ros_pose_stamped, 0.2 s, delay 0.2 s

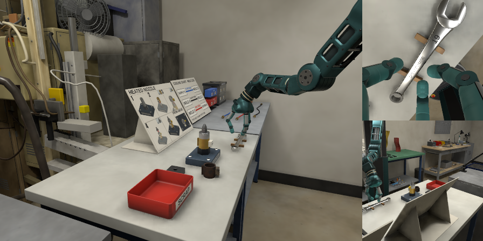R 574 -169 62, 0 0 -100, -93 -37 0, 32, tips 0 -40 153, 14 8 153, -14 8 153. Base. Camera 46 781 369, 68 -70 -24, -72 -70 0
pose: {position: {x: 0.5736, y: -0.1692, z: 0.0616}, orientation: {x: -0.828, y: 0.561, z: 0.001, w: 0.001}}
gripper: {position: 0.0323}
thumb: {thumb_x: 0.0000, thumb_y: -0.0403, thumb_z: 0.1525}
index: {index_x: 0.0143, index_y: 0.0083, index_z: 0.1526}
middle: {middle_x: -0.0143, middle_y: 0.0083, middle_z: 0.1529}
base: {forward: 0.0000, left: 0.0000, turn_left: 0.000}

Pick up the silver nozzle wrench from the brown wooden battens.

pose: {position: {x: 0.5702, y: -0.1710, z: 0.0275}, orientation: {x: -0.823, y: 0.568, z: 0.000, w: -0.003}}
gripper: {position: 0.0318}
index: {index_x: 0.0137, index_y: 0.0084, index_z: 0.1530}
middle: {middle_x: -0.0142, middle_y: 0.0077, middle_z: 0.1528}
